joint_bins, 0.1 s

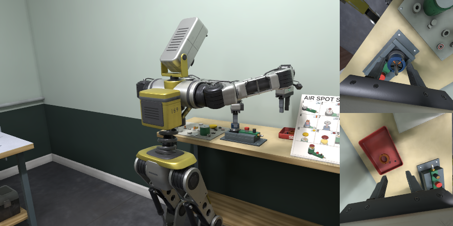R joints 105 44 -105 68 102 -90 -64, 544 -327 153, 0 0 -100, -100 8 0, 50. L joints 89 -8 -91 78 89 -89 -151, 385 -122 83, 0 0 -100, 83 55 0, 58. Torso joints 407. Base. Camera -975 -908 536, 71 67 -23, 67 -74 -6

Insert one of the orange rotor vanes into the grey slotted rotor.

128 128 129 128 128 128 128 117 134 128 130 128 133 125 128 135 128 128 128 128
